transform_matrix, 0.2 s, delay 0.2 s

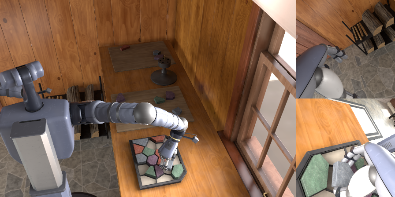R -87 -591 884, 0 0 -100, -65 76 0, 51, tips 15 12 124, 24 78 125, 6 79 125, -10 42 56, -22 42 51. L 412 83 946, 0 0 -100, -99 -15 0, 85, tips 15 3 125, 24 -97 125, 6 -97 126, -10 -40 66, -21 -39 59. Base. Camera -1027 -313 2143, 75 -14 -64, -18 -98 0
right matrix: -0.764 -0.645 0.001 -0.087 -0.645 0.764 0.005 -0.591 -0.004 0.003 -1.000 0.884; gripper: 0.051; thumb: 0.015 0.012 0.124; index: 0.024 0.078 0.125; middle: 0.006 0.079 0.125; ring: -0.010 0.042 0.056; little: -0.022 0.042 0.051
left matrix: 0.147 -0.989 -0.001 0.412 -0.989 -0.147 0.004 0.083 -0.004 0.001 -1.000 0.946; gripper: 0.085; thumb: 0.015 0.003 0.125; index: 0.024 -0.097 0.125; middle: 0.006 -0.097 0.126; ring: -0.010 -0.040 0.066; little: -0.021 -0.039 0.059
base: 0.000 0.000 0.000

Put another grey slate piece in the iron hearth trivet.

right matrix: -0.769 -0.638 0.022 -0.087 -0.638 0.770 0.027 -0.592 -0.035 0.007 -0.999 0.873; gripper: 0.037; thumb: 0.016 0.026 0.123; index: 0.023 0.071 0.124; middle: 0.006 0.072 0.124
left matrix: 0.147 -0.989 -0.001 0.412 -0.989 -0.147 0.003 0.084 -0.004 0.001 -1.000 0.946
base: 0.000 0.000 -0.001
